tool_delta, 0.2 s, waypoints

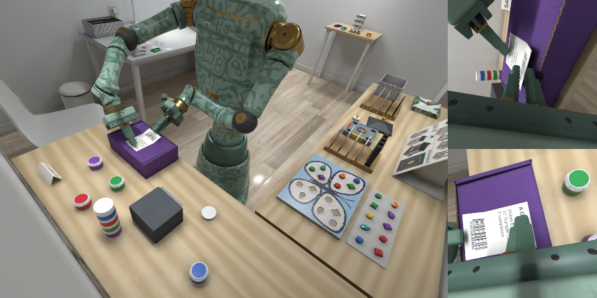R -283 605 687, 47 76 -45, -67 -2 -74, 0. L -212 602 766, -59 43 -68, 29 90 32, 10. Base. Camera 1496, 7 66 75, 99 -10 0

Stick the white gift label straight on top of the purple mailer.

R497500504501498500501 L463493470501500500510 B500500500
